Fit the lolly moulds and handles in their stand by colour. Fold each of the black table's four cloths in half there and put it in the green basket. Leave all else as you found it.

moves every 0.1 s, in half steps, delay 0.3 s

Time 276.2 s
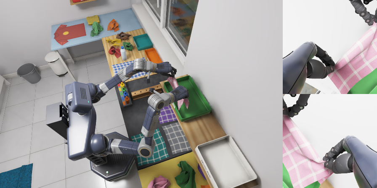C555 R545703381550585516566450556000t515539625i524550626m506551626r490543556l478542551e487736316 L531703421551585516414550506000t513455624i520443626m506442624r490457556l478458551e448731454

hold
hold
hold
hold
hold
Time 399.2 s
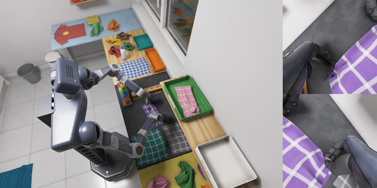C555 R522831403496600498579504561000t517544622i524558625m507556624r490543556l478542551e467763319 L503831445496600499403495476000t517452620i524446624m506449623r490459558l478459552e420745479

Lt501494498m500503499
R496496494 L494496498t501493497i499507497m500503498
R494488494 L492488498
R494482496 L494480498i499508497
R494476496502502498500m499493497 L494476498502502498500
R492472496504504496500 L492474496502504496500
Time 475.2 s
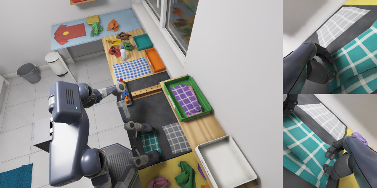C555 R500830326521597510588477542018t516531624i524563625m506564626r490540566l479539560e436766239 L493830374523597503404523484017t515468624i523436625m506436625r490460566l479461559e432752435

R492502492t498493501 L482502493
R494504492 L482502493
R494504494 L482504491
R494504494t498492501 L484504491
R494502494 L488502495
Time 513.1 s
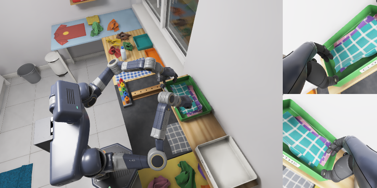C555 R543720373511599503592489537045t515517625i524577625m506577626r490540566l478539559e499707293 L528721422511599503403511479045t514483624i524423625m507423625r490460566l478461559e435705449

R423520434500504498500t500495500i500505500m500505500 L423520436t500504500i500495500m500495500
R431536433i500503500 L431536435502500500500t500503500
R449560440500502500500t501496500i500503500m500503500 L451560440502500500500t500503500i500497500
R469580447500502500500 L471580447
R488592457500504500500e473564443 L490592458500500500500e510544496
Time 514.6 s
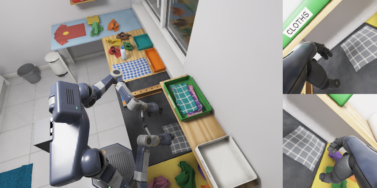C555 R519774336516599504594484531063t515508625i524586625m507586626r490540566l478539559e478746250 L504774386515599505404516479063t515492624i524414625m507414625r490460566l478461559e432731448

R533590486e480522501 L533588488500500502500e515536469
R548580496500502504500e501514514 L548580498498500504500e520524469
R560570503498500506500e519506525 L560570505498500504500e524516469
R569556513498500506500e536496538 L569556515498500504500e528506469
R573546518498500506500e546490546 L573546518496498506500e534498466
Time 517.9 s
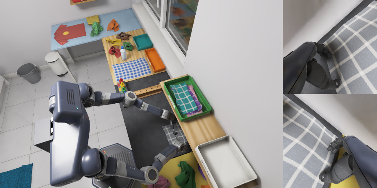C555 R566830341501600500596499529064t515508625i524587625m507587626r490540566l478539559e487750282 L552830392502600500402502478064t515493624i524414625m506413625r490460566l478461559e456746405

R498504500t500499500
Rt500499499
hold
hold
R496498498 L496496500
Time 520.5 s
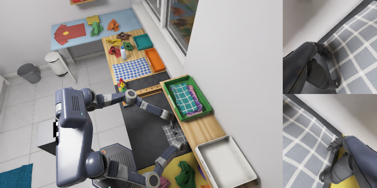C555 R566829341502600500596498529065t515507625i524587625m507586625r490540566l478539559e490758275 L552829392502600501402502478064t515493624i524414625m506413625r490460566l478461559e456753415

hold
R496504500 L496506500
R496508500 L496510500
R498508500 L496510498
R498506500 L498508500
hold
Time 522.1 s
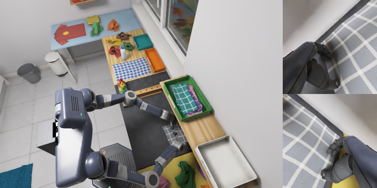C555 R566831341501600500596499529046t515516624i523576625m507576624r490540562l479540556e490759276 L552831392501600500402501478059t515492624i524418625m506417625r490460565l479461559e456754413

R502504500t500510499i500497499m500496499r500499500l500499500 L502500502t500498501i500505500m500504501r500500497l500500498
R502504500t501519498i500494499m500493499r500500497l500500497 L502500502t499503502i500503500m500502501
R504502500t502526496i499491499m499491498 Lt499506501i501500500m500499501r500499500l501500500
R506502502t502525496i499491499m499492498r500500497l501501497 L502500502t499509502i500498501m500498501r500500502l501501502
Rt501519495i499491498m500491498r500500497l501501498 L502500502t499511502i500496501m501496501r500499505l501502503
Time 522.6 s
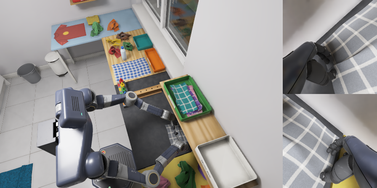C555 R568831341501600500596499529053t515510625i524578625m507578625r490540566l479539559e490759277 L554831392502600500402502478021t517467622i523430625m506430623r490460561l479460555e457754412

R502500502t500511497i500492499m500492499l501501498 L502500502t499508502i500498501m500499501
R502500502t500506499i500493499r500500497l500500498 L500502502t499508501i501498500r499499503l500500502
R502498502t500503500i500494500m500495500r500500497l500500498 L498502502t499504501i501502500m500503500r500501502l499499502
Rt500500501i500496500l500500498 L498502502t499494499i500504499m500503499r500501501
R502498502t499496502i500499500m500499501r500501497l500501498 L500502502t500486497i499508499m500506498r500500498l500499499
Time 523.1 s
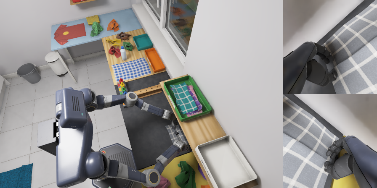C555 R569831342501600500596499529011t516539620i522566623m506565622r490540561l479540555e490758279 L556831393502600500402502478029t516473624i523429625m506428625r490459564l479462557e458754410

Rt499495503i500500501l500501498 Lt501479494i498510498m500508497r500500497l501499497
Rt499494503m500501502 Lt499504501i500498501m500499501r500500501l501500501
Rt499494502i501501501r499502500l500500501 Lt499513503r500500502l500500502
Rr499501502 Lt499519504i501493501r500500502l500500502
Ri501500500r500500503l500499503 Li501493501r500500501l500500501
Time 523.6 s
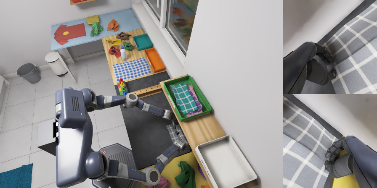C555 R570831342501600500596498529007t516539621i523562624m506561623r491541557l479541552e491758280 L557831393502600500402502478008t516460621i523437624m506436623r490460563l479460557e458754408

Rt500496501r500499503l501499503 Lt500509501
Rr500499503l501499503 Lt500508501i500499500
Rt500495502r500500503 Lt500508501i500501500
Rl500499502 Li500502500
Ri500500501r500500502 Lt500508501i500501500m500499500
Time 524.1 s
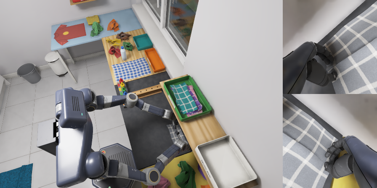C555 R570831342501600500596498529010t515537622i524562625m506562625r490541560l479540555e491758280 L557831393502600500402502478028t515474624i524429626m506432625r490460566l479461560e458754408

R498502500500500498500t499494502i500502501m500502501 Lt500508501
R500502500t499493502m500503501r500500502l500500502 L496502500500500498500t500509501i500499500m500498500
R500502502502500496500t499487502i500507500m500508501r500500502 L496502500500500496500
R502502502t499493501i500501500m500502500r500500502 L496502500502500496500t500509501i500498500m500498500
R500502502502500496500t500486501i500506500m500506500l500500501 L494502500502500496500
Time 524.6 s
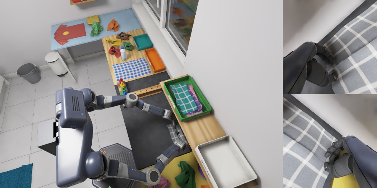C555 R571831342502600500596498529011t516536623i524563626m506562625r490541563l479539557e491758280 L557831393502600500402502478030t515476624i524431625m506431625r490460566l479461560e458754408

R498502500500500496500t500489501i500501500m500501500 L492502498500500496500
R492502498t500485501i500505500m500505500 L486502497m500499500
R486502499i500501500m500501500 L482502495i500499500
R484502497t500486501i500503500m500503500 L480502497
R484502495 L478504495m500499500
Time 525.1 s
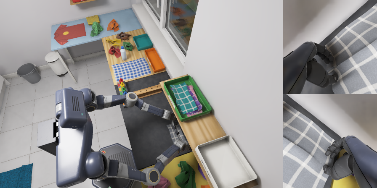C555 R572830343506600501596494529026t515528624i524569626m506569626r490541565l478539559e490759280 L557831393506600501403506478035t515479624i524429625m506429625r490460566l479461560e457754411

R484502495 L478504495
R482502497 L478502495
R482502497 L478502497
R484502497i500501500m500501500e500500490 L480504495i500499500e494498508
R484502495e500498492 L480504495
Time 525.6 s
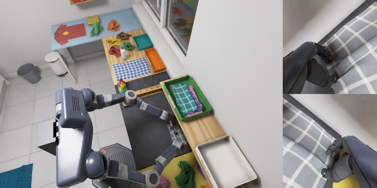C555 R569830342506600501596494529039t515518624i524572626m506572626r490541565l478539559e489760276 L553830392506600501403506478037t515480625i524428626m506427625r490460566l479461560e455755416

R484502495t500496501 L478504495
R488502497
Rt499498501 L490504498
Rt499497500
Rt499497500
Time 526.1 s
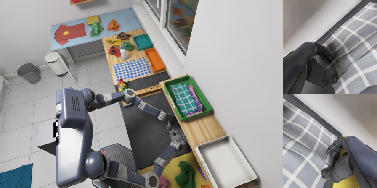C555 R566830341506600501596494529041t515517624i524573626m506573626r490541565l478539559e489760274 L549830391506600501403506478038t515480625i524427626m506427625r490460566l479461560e453754419

Lm500499500
R492502500t499497500
R488502499i500501500m500501500 Lm500499500
R486502499 L496504498
R486502499502498498500 Lt500507500i499499499m500499500
R486502499 L496502498
R486502497t501494501i500501500m500501500 Lt500507500m500499500
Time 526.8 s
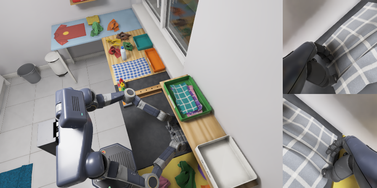C555 R565830341506600501596494529039t515520624i524573626m506574626r490541565l478539559e488760273 L549830391506600501403506478038t515480625i524426626m506426625r490460566l479461560e453754420

R484502499 L498502498i500499500
R484502499 Lt501507500i501498501m500498500
R488500499498498500500t501494500 L498502498500500502500
R492498498498498502500t501496500i500499500m500499500 Lt501508500i500498500m500498500
R496494498 L498502498i500499500
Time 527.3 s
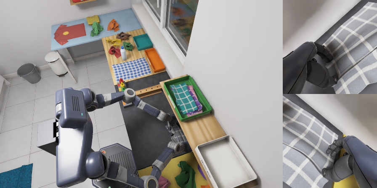C555 R562830341507600502595493530040t514520624i524575626m506575626r490541565l478539559e487761270 L549831391506600501403506478042t515482624i523425625m506425625r490460566l479461560e453754419

R502490500500500504500t500501500 L498502500m500499500
R510492502498500504500t500505499i499497499m500497499l501500500 L498502500t501506501
R516496503498500502500t500502500i500499500m500499500 Lt501505501
R516498505500500502500t500503500i500497500m500498500 L496502498500500502500t501504501
R516498505500500502500t500509499i500495499m500495499r500500499l500500499 L496502498
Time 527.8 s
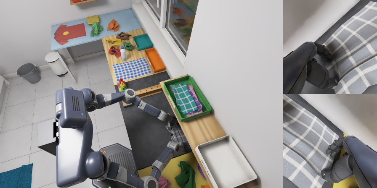C555 R561830340504600502595496530043t515516625i524574626m506574626r490541565l478539559e487761270 L549831391505600501403505478047t515485624i524423625m506423625r490460566l479461560e454754418

R510498504t500502500i500501500m500501500r500500501l500500501 Lt501503500
R502498502500500500500m500502500
R498498500l500500501
Ri500501500 Lt501502500
hold
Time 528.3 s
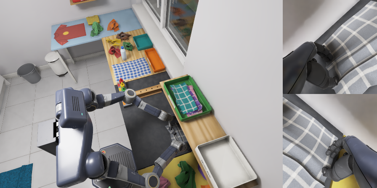C555 R565829342502600501595498531033t515523624i524571625m506571625r490541566l479539559e489759274 L550831391503600501402504478048t515486625i524423625m506423625r490460566l479461560e454754418

hold
R498498498 Lt501501501
R498500498
hold
Lt501501500
R498498500 Lt501501500
hold
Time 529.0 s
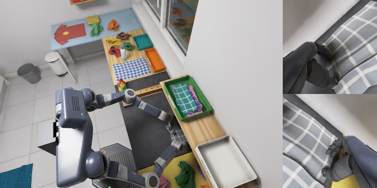C555 R565829341502600501595498531037t515521624i524573625m506573625r490541566l479539560e489759274 L549831391504600501402504478047t515485625i524423625m506423625r490460566l479461560e454754418

Lt501500500
L496500500t500495499i500502500m500502500
R496500498 L496496500498500502500t501489498i500505499m500505499r500500498l500500498
R494502498 L500494500t501481497i499509499m500508498r500500497
R494504498498500502500 L504494500500500502500t501479495i499511498m500510497l501500497
R494504498 L502500500t501483496i499510499m500509498r500500497l501499497
R496506500500500500500 L500506500t499509502i501498501m500499502r500500502l500500502
R498506500 L498506502r500500502l500500502
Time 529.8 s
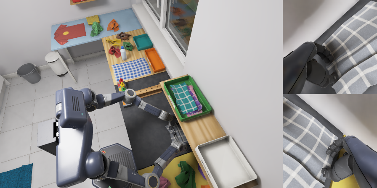C555 R565830341502600501595498530037t515521624i524573625m506573625r490541566l479539560e489759274 L550830391502600500402502478027t516472623i523429625m506429624r490460564l479461558e454754418

Ll500501503
R496504500 L498500500i500496501r500500502
Lt500504501i500498500
Lt500504501i500499500
Rt500501500i500499500m500499500 Lt500503501
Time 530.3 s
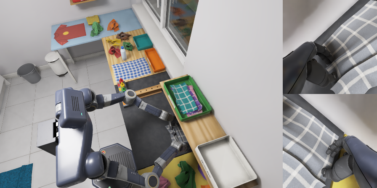C555 R565831341501600500595499531037t515521624i524573625m506573625r490541566l479539560e489760274 L550831391502600501402502478029t515474624i524430625m506430625r490460565l479461559e455754416

R498504500t500505500i500498500m500498500r500500499l500500499 L498502500t500497500i500502500m500502500r500500499
R500504500t501513498i499494499m500494499r500500497l500500497 L500502500t501489498i499506499m500506498r500500497l500499498
R502504502t502521495i499490498m500490497l501500497 Lt502481495i499510498m500509497l501500497
R504504502t502523494i499490498m500490497r500500497 L502502502t502479494i499510498m500509497r500500497l501500497
R506502502t502517495i499492498m500492498r500500497l501501497e504494508 L504500502i499508498m500507498r500500497l501500498
R502500500i500494499m500495499e506492508 Lt500493498i499506499m500505499l500500498
R500498500t500505499i500494499m500495499r500500497 L498498500t500495499i499506499m500504500r500500497l500500498
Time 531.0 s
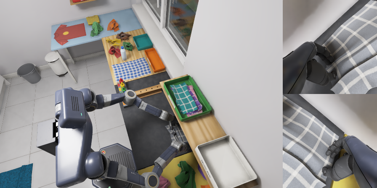C555 R565831341501600500595499530023t515529623i523567624m506568624r490541564l479539558e489760275 L550831391501600501402501478016t516466622i523434624m506436623r490460564l479461558e455754415

R500498500r500500497l500500498 L500498500t500495499i500506499r500500497l500500498
R502498502t500505499i499495499m500495499l500500498 Lt500494498i500506498m499505499l500499498
R504500502t500507498i499495499m499495499r500501497l500500498 L500498502i500506498r499499497l500499498
R504500502i499495499m499495499l500501498 L502498502t500493497i499507498m499506498l500499498
Rt501508498i499494499m500494499 L502500500
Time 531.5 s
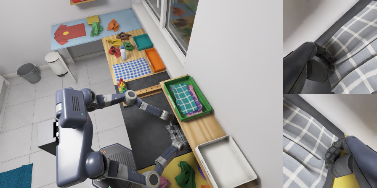C555 R566831341501600500595499531000t517544620i523558623m506559622r490541559l479540554e490758276 L552831392501600501402502478000t517455620i523441624m506442623r491460560l479461554e456754414

R502500500t501509497m500494498r499501498 L502500500t500492497r500499499l500499499
R504500500t501510497i499493498m500494498l500501499 L500498500498500502500i499507498m500505498
Rm500493497r499501499 L502498500r500498499l500499499
R502502502t501511496 Lt500491497
R502502502500500502500i499492498r500501500 L500498502i499508498m500505498
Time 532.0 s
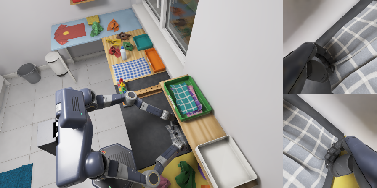C555 R567831342501600500595499531000t516543621i522557624m506557624r490542557l479541552e490758277 L553831392501600501402502478000t517455620i523442624m505444623r490459557l478459552e456754413

R502500500m499493497 L500498502
Rt501512495 L500500500t500490496m500506497
Rt501513495m499492497 Li499509497m500507497
Ri499492497 L498500500
hold
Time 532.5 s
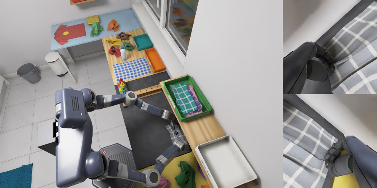C555 R568831342500600500595500531000t516543621i523556625m506557624r490543556l478542551e491758279 L553831392500600500402500478000t517455621i523442625m505444623r490457556l478458551e457754412

Rt501514495 Lt500489496
hold
Rm500492496
R498500498i499492497 L498496500t500489495
R498494498t501514494 L496490500m500507497
R496486498 L496484498
R494482498m499492496 L492480498
R490478498 L488478499
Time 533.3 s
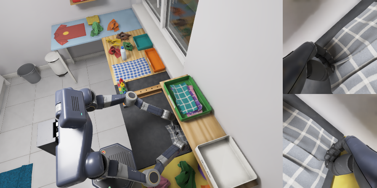C555 R568830342500600500595500531000t516543622i523555624m507556624r490543556l478542551e491758278 L554830392501600500402500478000t517455621i523442625m505446623r490457556l478458551e457754412

R486476497498498500500t501513494 L486476499t500488495
R486476497 L484476497e499486516
R484476497500498500500 L482476495
R484478497 L482478497i498510496
R484480499500498500500 L484480497500502502500
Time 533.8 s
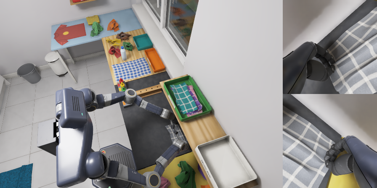C555 R566826342500600500595500531000t516544622i523551623m506555624r490543556l478542551e491756275 L552825391501600500402501478000t518455621i524442625m505446623r490457556l478458551e456752416

R488484501 L488484499
R494492500
L496498500
hold
hold
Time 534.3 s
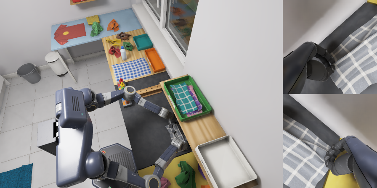C555 R563821341500600500595500532000t516544622i523551623m506555624r490543556l478542551e490755271 L548821391500600500402500479000t518455621i523442625m505446623r490457556l478458551e454749422

hold
hold
L498500500
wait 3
R484488497502498496500 L484490497502500496500
R472478493502498494500 L472480493502500494500
